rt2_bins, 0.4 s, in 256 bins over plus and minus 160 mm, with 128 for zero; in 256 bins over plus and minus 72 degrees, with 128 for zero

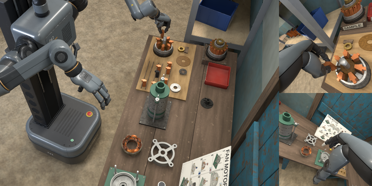R 479 -288 1184, 0 0 -100, 100 0 0, 96, tips 17 -13 122, 29 106 123, 6 107 125, -18 107 121. L 504 464 924, 3 1 -100, -57 -82 -2, 3, tips 16 -32 123, 24 -57 125, 6 -45 63, -13 -42 57. Base. Camera 879 -875 2143, -21 56 -80, 91 41 5

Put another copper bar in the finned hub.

0 128 128 128 128 128 128 0 128 128 128 128 128 128 128 128 128 128 128 128 128 129 126 128 127 127 255 128 128 128 128 128 128 128 128 128 128 128 128 128 128 128
